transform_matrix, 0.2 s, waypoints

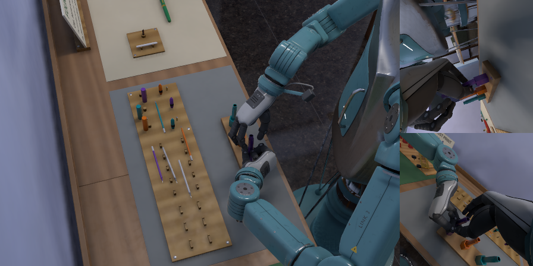R 339 113 114, -11 17 -98, 71 70 4, 35, tips 15 22 124, 21 71 125, 4 72 125. L 343 111 60, 55 -69 -47, 76 64 -5, 0, tips 14 -39 124, 17 -51 125, 7 -44 66. Base. Camera 285 791 1097, 15 -55 -82, -96 -27 0
right matrix: -0.695 0.711 -0.105 0.339 0.693 0.701 0.166 0.113 0.192 0.042 -0.981 0.114; gripper: 0.035; thumb: 0.015 0.022 0.124; index: 0.021 0.071 0.125; middle: 0.004 0.072 0.125
left matrix: -0.337 0.764 0.550 0.343 0.328 0.643 -0.692 0.111 -0.882 -0.053 -0.468 0.060; gripper: 0.000; thumb: 0.014 -0.039 0.124; index: 0.017 -0.051 0.125; middle: 0.007 -0.044 0.066
base: 0.000 0.000 0.000

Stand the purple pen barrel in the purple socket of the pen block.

right matrix: -0.695 0.711 -0.105 0.339 0.693 0.701 0.166 0.113 0.192 0.043 -0.981 0.115; gripper: 0.024; thumb: 0.015 0.028 0.124; index: 0.021 0.067 0.125; middle: 0.004 0.067 0.125
left thumb: 0.016 -0.044 0.123; index: 0.017 -0.046 0.124; middle: 0.007 -0.044 0.067
